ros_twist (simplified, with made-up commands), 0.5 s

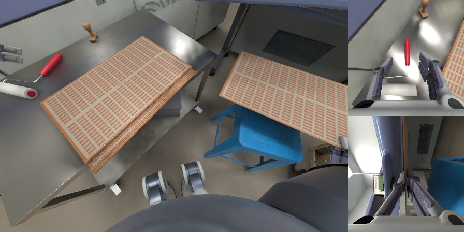R 84 -551 596, 83 -56 -1, -1 0 -100, 2. L 631 420 709, 56 -23 -79, -49 -87 -10, 65. Camera 164 -16 970, 38 -10 -92, -27 -96 0

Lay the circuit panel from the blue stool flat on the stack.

right_twist: {linear: {x: 0.195, y: 0.085, z: 0.074}, angular: {x: 0.00, y: -0.02, z: 0.34}}
right_gripper: {position: 0.000}
left_twist: {linear: {x: 0.000, y: 0.000, z: 0.000}, angular: {x: 0.00, y: 0.00, z: 0.00}}
left_gripper: {position: 0.065}
